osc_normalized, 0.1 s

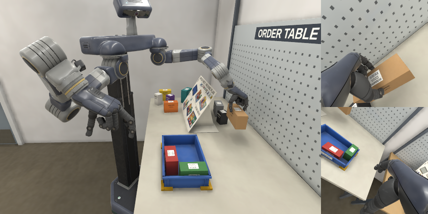R 362 -541 1170, 0 0 -100, 87 50 0, 96, tips 15 -12 123, 23 106 124, 6 106 125, -10 40 67, -22 39 60. L 624 119 1026, 0 1 -100, -90 -44 0, 31, tips 15 -15 124, 15 -77 126, 6 -44 63, -10 -43 56, -22 -42 50. Base. Camera 692 -823 1421, -47 79 -40, 87 50 -2

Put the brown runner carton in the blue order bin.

[0.000, 0.000, 0.000, 0.000, 0.000, 0.000, -1.00, 0.000, 0.000, 0.000, 0.000, 0.000, 0.000, 0.000, 0.000, 0.000, 0.000, 0.000, 0.000, 0.000, 0.000, 0.000, 0.000, -0.174, -0.012, 0.000, 0.000, 0.000, 0.67, 0.000, 0.000, 0.000, 0.000, 0.000, 0.000, 0.000, 0.000, 0.000, 0.000, 0.000, 0.000, 0.000, 0.000, 0.000, 0.000, 0.000, 0.000]
